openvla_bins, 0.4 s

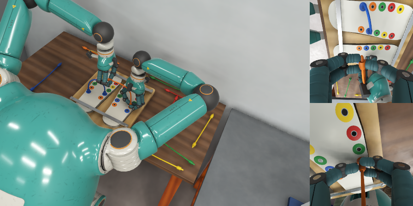R -107 13 1197, -24 77 59, 77 52 -36, 3, tips 0 -13 128, 12 5 129, -12 9 130. L -185 -87 1109, -4 66 75, 40 -68 61, 6, tips 0 14 130, 12 -9 130, -12 -9 130. Base. Camera 1752, 15 -63 -76

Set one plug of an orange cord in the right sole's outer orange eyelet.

128 128 128 128 128 128 16 128 128 128 128 129 128 128 129 128 128 128 128 128 128 128 0 128 128 128 128 128 129 128 128 128 128 128 128
